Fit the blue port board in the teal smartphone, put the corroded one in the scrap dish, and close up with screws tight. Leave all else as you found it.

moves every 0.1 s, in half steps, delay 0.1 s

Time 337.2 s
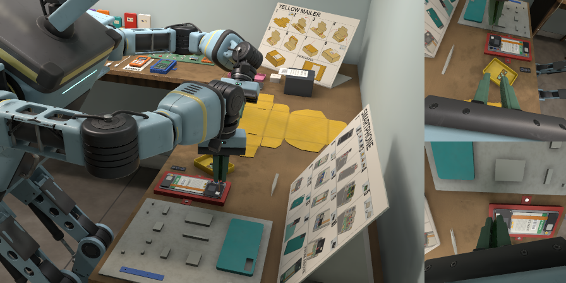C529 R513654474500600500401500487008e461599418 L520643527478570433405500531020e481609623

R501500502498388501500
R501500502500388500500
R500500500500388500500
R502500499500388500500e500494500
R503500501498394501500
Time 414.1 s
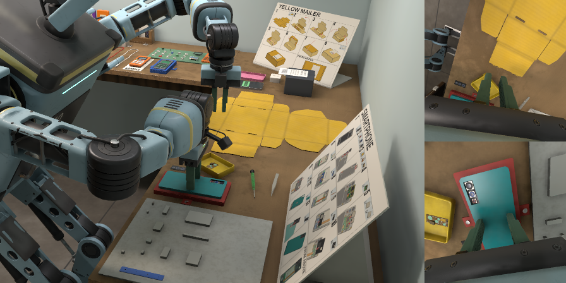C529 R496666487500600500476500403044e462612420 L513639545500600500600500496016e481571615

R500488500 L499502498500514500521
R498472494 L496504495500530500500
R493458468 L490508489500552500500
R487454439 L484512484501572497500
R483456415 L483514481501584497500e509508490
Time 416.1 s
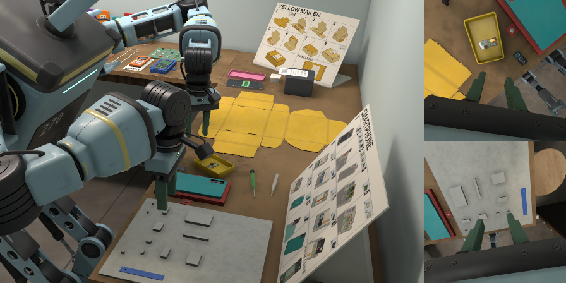C529 R484639431500600501476501403044e429600380 L496652527500600500403500477037e490581603

L483514481500592500500e510510480
L483514481499590498500e508506480
L483514481499590498500e509510482
L483514481500590500500e509512478
L483514481500590500500e509512482
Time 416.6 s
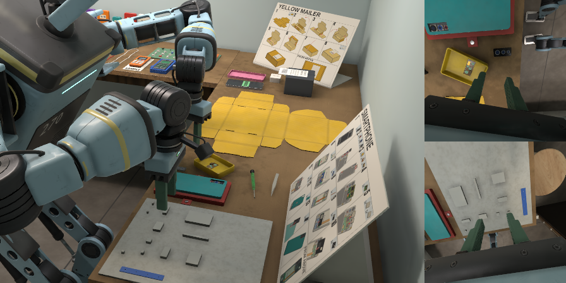C529 R484639431500600501476501403044e429600380 L491655521500600500420500559037e493584598

L483514481499590498500e508510480
R500500500 L483514481499592498500e508512480
L483512481500590500500e507510478
L483516481500588500500e507510478
Re500496500 L483518483500580500500
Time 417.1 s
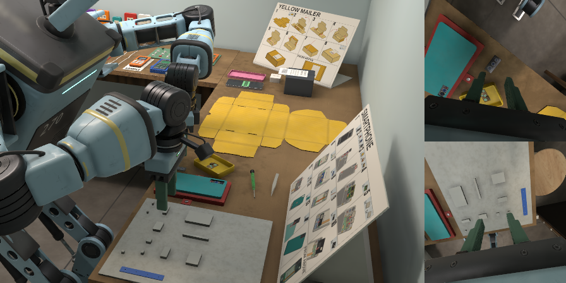C529 R484639431500600501476501403044e429600380 L487659516500600500492500600037e495587592

L490526489500552500500
L496530495500524500500
L500522500
L500508500
hold
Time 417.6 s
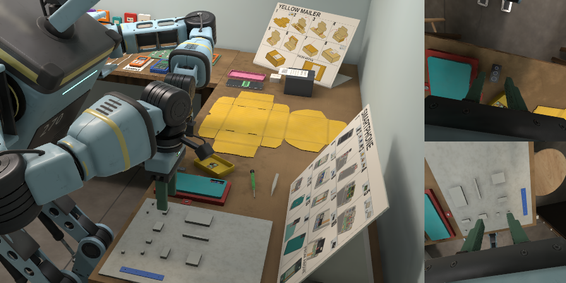C529 R484639431500600501476501403044e429600380 L485665514500600500526500597037e496591589

hold
L500510500500500500490
L503520501
L503526501499498498500
L500526500
L499520498
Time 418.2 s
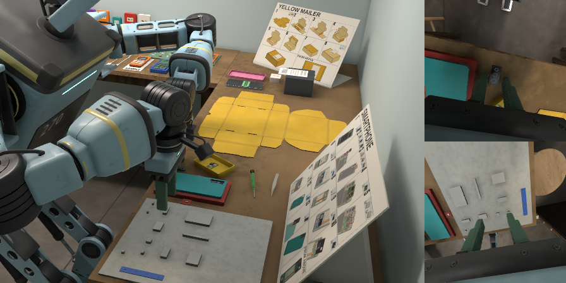C529 R484639431500600501476501403044e429600380 L485670514500600500525500597027e497594588

L502512499
hold
hold
L500502500500500500473
hold
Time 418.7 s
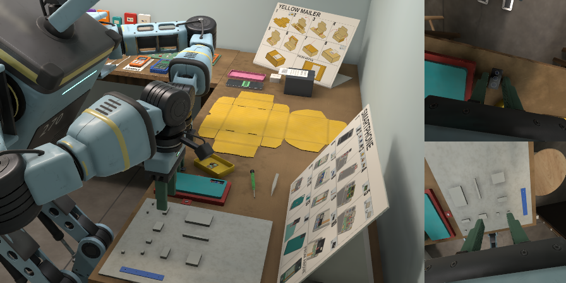C529 R484639431500600501476501403044e429600380 L485671514500600500525500597027e497595588

hold
L500502500
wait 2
L500490500
L502476499
L511460490
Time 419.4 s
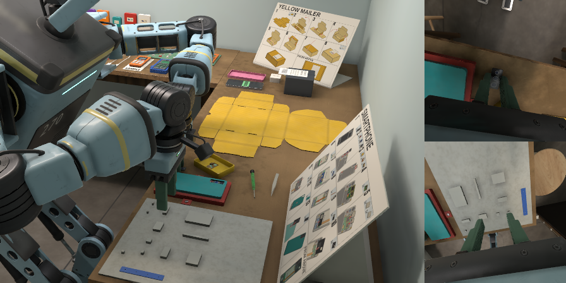C529 R484639431500600501476501403044e429600380 L485671514501600500525500597019e497595588

L526454478
L552466456
L577482437e506490445
L588488426
L587492427
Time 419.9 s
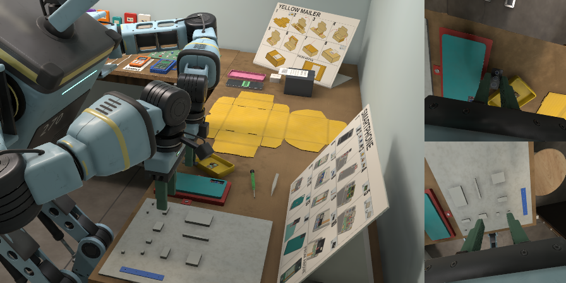C529 R484639431500600501476501403044e429599380 L496662505500600500525500597019e497591581

L569504442
L548514462
L526520482
L509522495
L500514500499500498500
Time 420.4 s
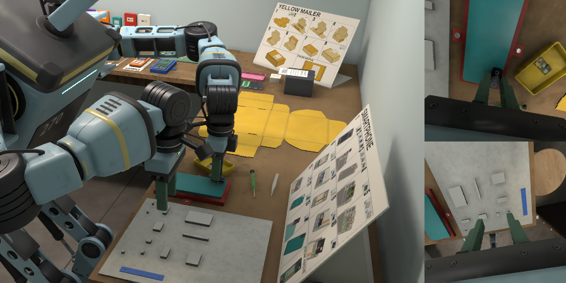C529 R484639431500600501476501403044e429599380 L512663492500600500525500597019e498594567

hold
L500500500
hold
hold
L500504500500502500500
L501510502
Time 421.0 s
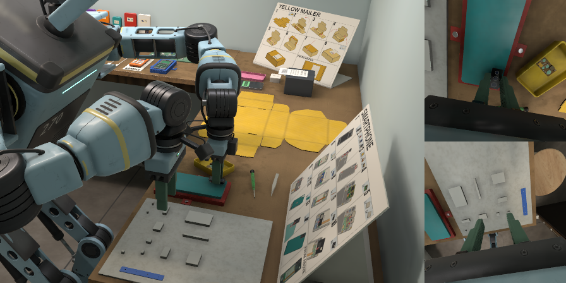C529 R484639431500600501476501403044e429599380 L512665492501600500525500597019e498595567

L501512502
L500508500
hold
L500504500500500500510
L500504500500500500508
hold
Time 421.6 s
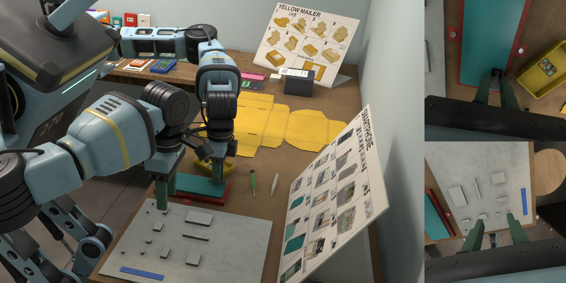C529 R484639431500600501476501403044e429599380 L512666492501600500526500597024e498596567

hold
L501502502
L501494502
L501488502
L500488500
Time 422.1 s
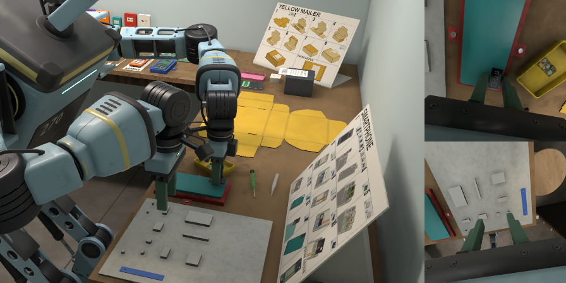C529 R484639431500600501476501403044e429599380 L512666492501600500526500597027e498596567

hold
hold
L500500500500500500473
hold
hold
hold
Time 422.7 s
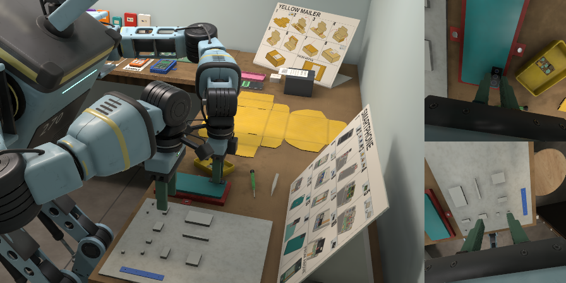C529 R484639431500600501476501403044e429599380 L512665492501600500526500597011e498595567

hold
L500504500
L500506500
L500508500
L500508500
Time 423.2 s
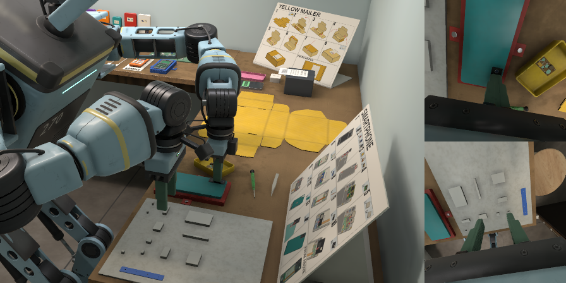C529 R484639431500600501476501403044e429599380 L512665492501600500526500597000e498595567

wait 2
L500506500
L500508500
L500514500
L500520500
L500520500
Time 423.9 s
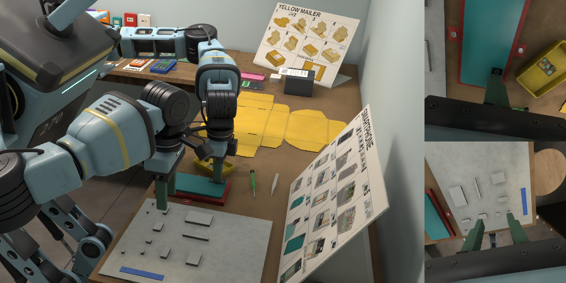C529 R484639431500600501476501403044e429599380 L512666492501600500526500597000e498596567

L500516500
L500510500
L500504500
hold
hold
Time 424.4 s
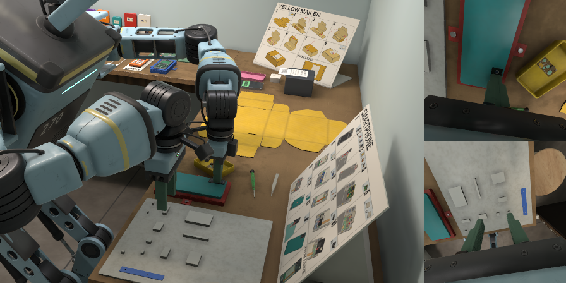C529 R484639431500600501476501403044e429599380 L512666492501600500526499597000e498596567

L500486500
L498468505
L485450529
L469444557500500500540e497458565
L460442580500500500540e491456588
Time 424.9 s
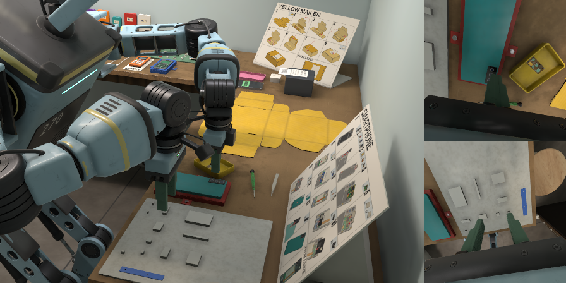C529 R484639431500600501476501403044e429599380 L510658496501600500526500597000e498592570

L456446592500500500540e485462595
L453446595500500500532
L452448598
L454446593
L458454585
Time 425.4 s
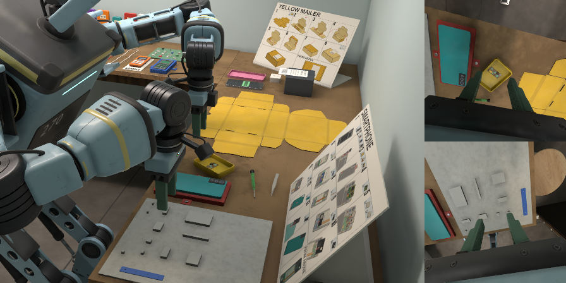C529 R484639431500600501476501403044e429600380 L498643521502600499526500597050e493583596

L470466564
L481478541e479490537
L490490519e489490517
hold
L500500500
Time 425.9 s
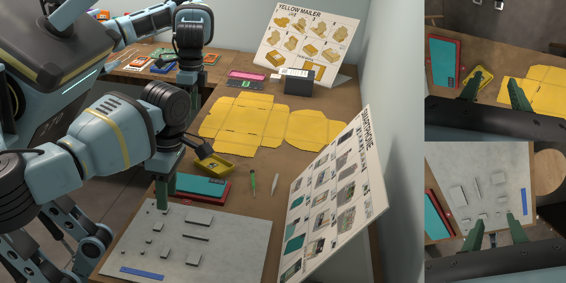C529 R484639431500600501476501403044e429599380 L492637533501600500525500597050e486579611

hold
hold
hold
hold
hold
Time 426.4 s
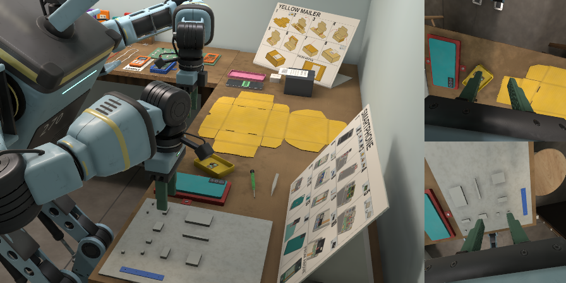C529 R484639431500600501476501403044e429599380 L492636533501600500525500597050e486579611

hold
hold
hold
hold
hold
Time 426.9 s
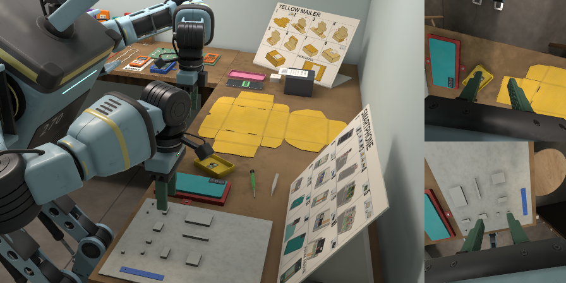C529 R484639431500600501476501403044e429599380 L492636533501600500525500597050e486579611

done
